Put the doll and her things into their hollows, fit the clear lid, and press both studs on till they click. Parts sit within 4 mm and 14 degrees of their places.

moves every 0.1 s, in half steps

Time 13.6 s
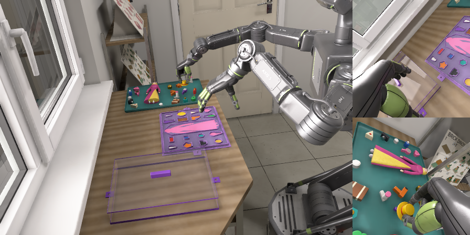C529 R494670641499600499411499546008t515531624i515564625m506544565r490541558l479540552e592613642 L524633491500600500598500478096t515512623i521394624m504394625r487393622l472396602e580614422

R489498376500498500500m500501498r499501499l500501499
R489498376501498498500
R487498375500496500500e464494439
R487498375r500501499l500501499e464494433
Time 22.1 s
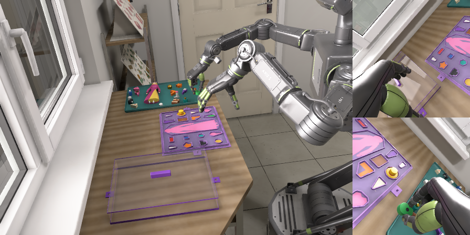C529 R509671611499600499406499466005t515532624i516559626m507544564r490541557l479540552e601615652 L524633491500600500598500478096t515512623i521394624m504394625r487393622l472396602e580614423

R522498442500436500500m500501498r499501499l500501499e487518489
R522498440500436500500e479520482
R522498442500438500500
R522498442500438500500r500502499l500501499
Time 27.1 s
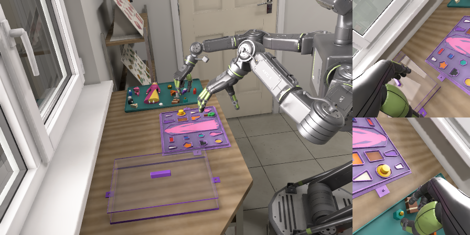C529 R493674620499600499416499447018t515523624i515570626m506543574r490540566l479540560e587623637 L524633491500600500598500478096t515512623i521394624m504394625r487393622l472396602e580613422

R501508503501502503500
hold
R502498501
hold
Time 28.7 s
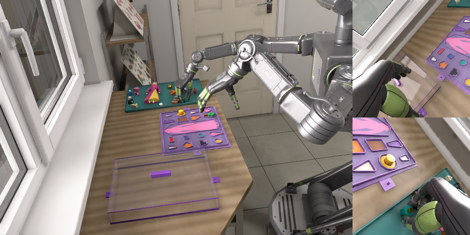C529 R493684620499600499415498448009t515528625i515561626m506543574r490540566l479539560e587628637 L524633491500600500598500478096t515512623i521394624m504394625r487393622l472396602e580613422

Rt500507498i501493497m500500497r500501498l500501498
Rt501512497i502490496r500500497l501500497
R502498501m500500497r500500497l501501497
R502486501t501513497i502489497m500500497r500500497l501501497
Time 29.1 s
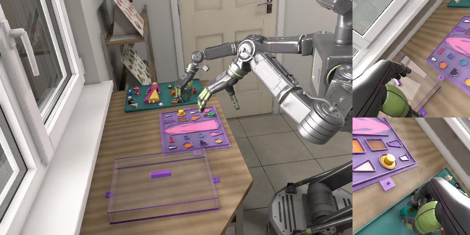C529 R493684620499600499415499448008t515529624i516560625m506544571r490540563l479539556e587628637 L524633491500600500598500478096t515512623i521394624m504394625r487393622l472396602e580613422

R503470499t501512497m500500497r500500497
R503446497m500500497r500500497l500500498
R504430489m500500497r500500497l500500498e501460504
R512440451500498500500e501458503
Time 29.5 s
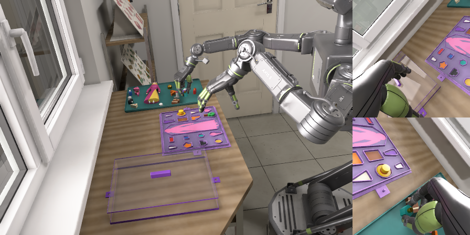C529 R493673618499600499415498448007t515530624i516561626m506544567r490540559l479540554e588623638 L524632491500600500597500478096t515512623i521394624m504394625r487393622l472396602e581613422

R517462411m500500497r500501497l500501498e500464500
R522484391
R522490385498498499500m500500497l500501498
R524496384
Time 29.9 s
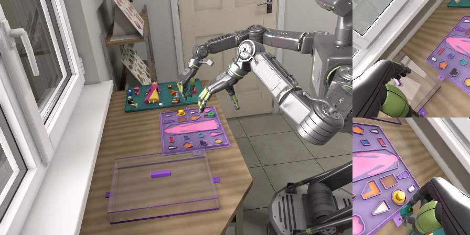C529 R497670594499600499416499446007t515530624i516561626m507544564r490541557l478541551e588617637 L524632491500600500598500478096t515512623i521394624m504394625r487393622l472396602e580614423

R524498386500498500500m500501498r499501499l500501499
R522498385500498500500e479478461
R522498385e474476451
R524498386498498499500r500502499e476480447
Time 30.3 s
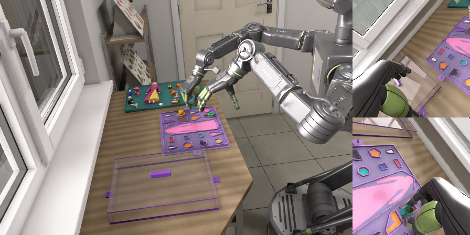C529 R502670568500600499416499445008t515530624i516561626m507545563r490542556l478542551e583612629 L524633491500600500597500478096t515512623i521394624m504394625r487393622l472396602e580613422

R523500387e476486441
R523494387499498502500
R522498389
R521510401500498500500
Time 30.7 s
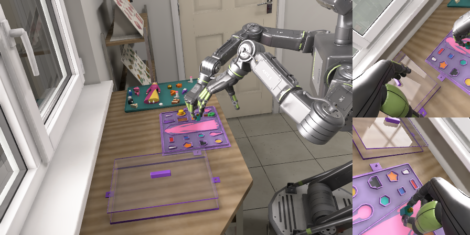C529 R507671541500600499417500444008t515530624i516561626m507545563r490543555l478542551e577609612 L524633491500600500598500478096t515512623i521394624m504394625r487393622l472396602e580613422

R517522417500498500500e483506437
R512534453e490512461
R506540483e494520481
R502534501
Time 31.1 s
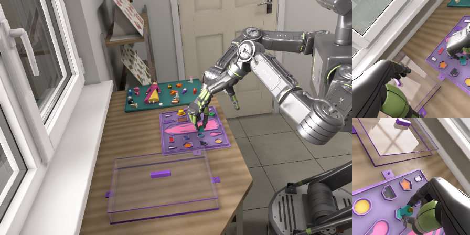C529 R508679534500600499418500443008t515530624i516561626m507545563r490543555l478542551e575612607 L524633491500600500598500478096t515512623i521394624m504394625r487393622l472396602e580613422

R501518503
hold
hold
hold
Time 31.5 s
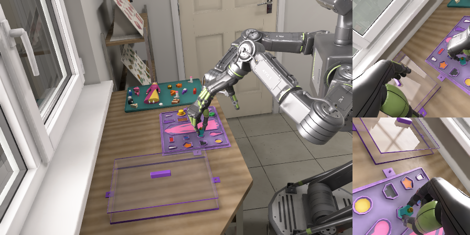C529 R508680535500600499418499443008t515530624i516561626m507545563r490543555l478542551e575613606 L524633491500600500598500478096t515512623i521394624m504394625r487393622l472396602e580613422

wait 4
R503498503
hold
hold
hold
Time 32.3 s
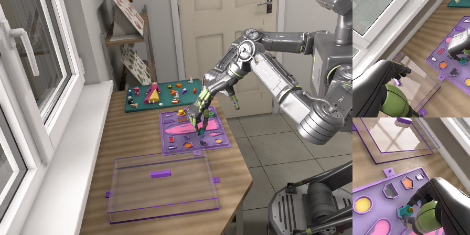C529 R508680535500600499418499443008t515530624i516561626m507545563r490543555l478542551e575613607 L524633491500600500598500478096t515512623i521394624m504394625r487393622l472396602e580613422

R499500502500502500500t502512497
R499504502500506500500
R500510500
R502512501
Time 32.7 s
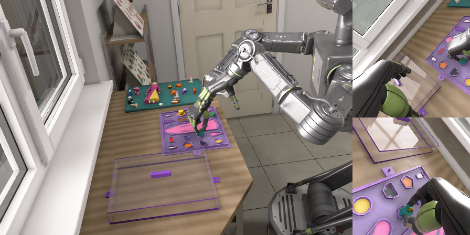C529 R507682535500600499416500445008t516530624i516561626m507545563r490543555l478542551e575614606 L524633491500600500598500478096t515512623i521394624m504394625r487393622l472396602e580613422

R501512503500502500500
R501508503t501509497i501491497
Rt500503499i500497499
Rt500499500i500501500
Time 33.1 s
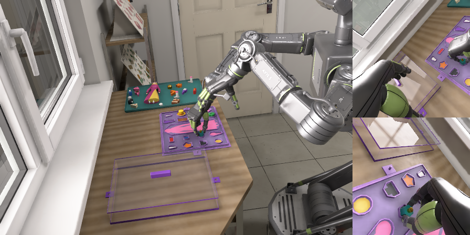C529 R507684535500600499416500446009t515529624i516561626m507545563r490543555l478542551e575615606 L524633491500600500598500478096t515512623i521394624m504394625r487393622l472396602e580613422

Rt500497500i500503500
Rt500495500i500505500
Rt500495500i500507500m500499505r500498504l500498504
R502498501t500499500i500504500m500499504l500499503
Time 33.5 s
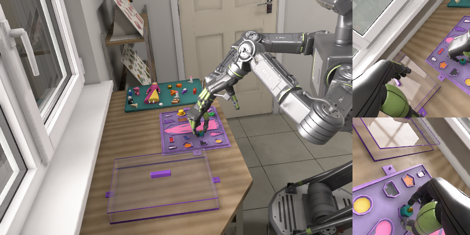C529 R507684535500600499416500446017t515524624i516568626m507544565r490542558l478541553e575615606 L524633491500600500598500478096t515512623i521394624m504394625r487393622l472396602e580613422

Rm500500506r500498507l501498506
R504496501i499499500m500500506r500500504l500500503
R504484501m500500506r500500502l500500503
R501468503m500499504r500500502l500500502
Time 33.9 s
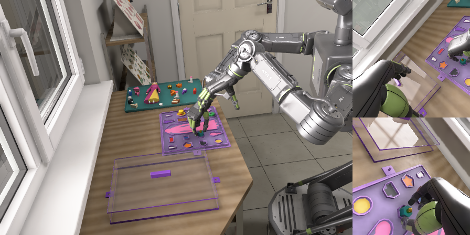C529 R507682535500600499416500446015t515525624i515568626m507544572r490541562l478540557e575614606 L524633491500600500598500478096t515512623i521394624m504394625r487393622l472396602e580613422

R498448512498502499500m500500502
R495436528496508499500r500500502e508466520
R481450568494520498500r500500502l501500501e513470538
R470474602491532495500t499495500i500505500e516490554
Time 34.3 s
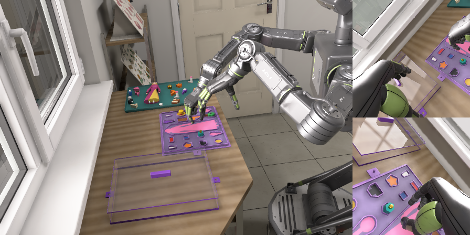C529 R504671545501600496411499455015t515525624i515568626m507544574r490541565l479540559e577608611 L524633491500600500598500478096t515512623i521394624m504394625r487393622l472396602e580613422

R464492619489536494500t499492500i500508500r500499501l501499501e518502559
R463498623487538496500t500493500e517508556
R464498621488536498500e518512553
R464498621488536498500e518514546
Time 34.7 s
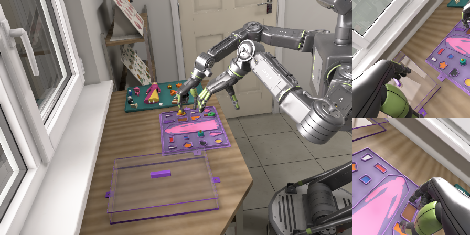C529 R496671571502599486402499482027t515518624i515576626m507544574r490540566l479539560e581609624 L524633491500600500597500478096t515512623i521394624m504394625r487393622l472396602e580613422

R466498619488536498500e516514539
R465498621488538498500e516514533
R465498621489538501500e512518527
R467498618489536502500e509520522
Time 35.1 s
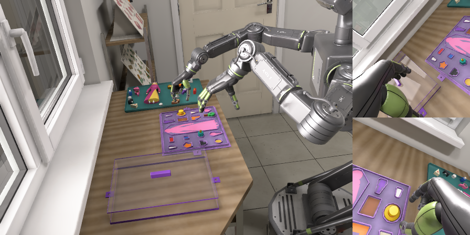C529 R488671597497597477401499510027t515518624i515576626m507544574r490540566l479539560e584613632 L524632491500600500598500478096t515512623i521394624m504394625r487393622l472396602e580613422

R467498611489534502500e504520512
R470502602491532503500e497518501
R476506583493526502500
R485514563495518503500
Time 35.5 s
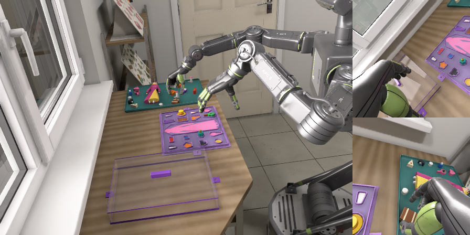C529 R481672617490595471405500531027t515518624i515576626m507544574r490540566l479539559e585617633 L524633491500600500598500478096t515512623i521394624m504394625r487393622l472396602e580614422

R492516535497512503500
R499516516
R501508504
R502500501500500500500
